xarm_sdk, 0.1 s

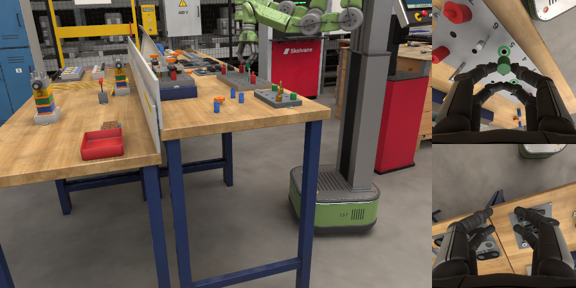R 511 -408 1070, 0 0 -100, 0 100 0, 36, tips 18 -26 146, 18 26 147, -18 26 147, -18 -26 147. L 514 54 977, 10 19 -98, -87 49 1, 18, tips 18 16 146, 18 -18 146, -18 -6 142, -18 5 142. Base. Camera 666 1796 1225, 1 -93 -37, -100 0 -4
right.set_servo_cartesian([510.9, -407.8, 1070.0, 180.0, -0.1, 180.0])
right.set_gripper_position(240)
right.move_thumb(18.4, -26.0, 146.5)
right.move_index(18.4, 25.6, 146.7)
right.move_middle(-18.4, 25.6, 146.7)
right.move_ring(-18.4, -25.6, 146.7)
left.set_servo_cartesian([514.4, 54.2, 977.2, 179.6, 12.2, -119.5])
left.set_gripper_position(120)
left.move_thumb(18.4, 16.1, 146.3)
left.move_index(18.4, -17.7, 146.2)
left.move_middle(-18.4, -6.1, 142.1)
left.move_ring(-18.4, 5.1, 142.3)
base.move(0.0, 0.0, 0.0)

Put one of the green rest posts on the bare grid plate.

right.set_servo_cartesian([510.8, -407.3, 1070.3, 180.0, -0.1, 180.0])
right.set_gripper_position(239)
right.move_thumb(18.4, -25.9, 147.0)
right.move_index(18.4, 25.9, 146.7)
right.move_middle(-18.4, 25.9, 146.7)
right.move_ring(-18.4, -25.9, 146.8)
left.set_servo_cartesian([515.2, 52.4, 958.5, 180.0, 12.3, -119.4])
left.set_gripper_position(20)
left.move_thumb(18.4, 0.3, 139.8)
left.move_index(18.4, 5.4, 136.7)
left.move_middle(-18.4, 4.7, 137.0)
left.move_ring(-18.4, -5.9, 137.0)
base.move(0.1, 0.0, 0.0)
